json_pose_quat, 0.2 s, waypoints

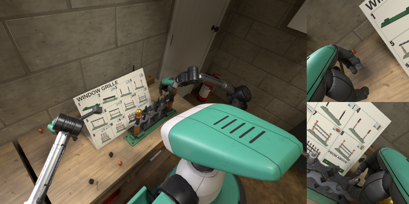R 439 -243 216, 0 3 -100, 100 0 0, 12, tips 15 28 124, 15 66 126, 7 44 72, -10 41 64, -21 39 59. L 523 235 214, 1 -1 -100, -100 1 -1, 35, tips 15 -22 124, 24 -72 125, 6 -72 125, -10 -40 66, -22 -39 59. Base. Camera 98 321 815, 41 -57 -71, -71 -69 15
{"right": {"position": [0.439, -0.243, 0.216], "rotation": [0.014, -0.707, -0.707, -0.010], "gripper": 0.012, "thumb": [0.015, 0.028, 0.124], "index": [0.015, 0.066, 0.126], "middle": [0.007, 0.044, 0.072], "ring": [-0.010, 0.041, 0.064], "little": [-0.021, 0.039, 0.059]}, "left": {"position": [0.523, 0.235, 0.214], "rotation": [0.003, 0.704, -0.710, 0.007], "gripper": 0.035, "thumb": [0.015, -0.022, 0.124], "index": [0.024, -0.072, 0.125], "middle": [0.006, -0.072, 0.125], "ring": [-0.010, -0.040, 0.066], "little": [-0.022, -0.039, 0.059]}, "base": [0.000, 0.000, 0.000]}

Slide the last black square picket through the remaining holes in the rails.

{"right": {"position": [0.439, -0.243, 0.239], "rotation": [0.014, -0.704, -0.710, -0.010], "gripper": 0.013, "thumb": [0.015, 0.027, 0.124], "middle": [0.007, 0.044, 0.074], "ring": [-0.010, 0.040, 0.065], "little": [-0.021, 0.038, 0.059]}, "left": {"position": [0.524, 0.235, 0.214], "rotation": [0.004, 0.703, -0.711, 0.008], "thumb": [0.016, -0.022, 0.124], "middle": [0.005, -0.072, 0.125], "ring": [-0.010, -0.040, 0.065], "little": [-0.021, -0.039, 0.059]}}
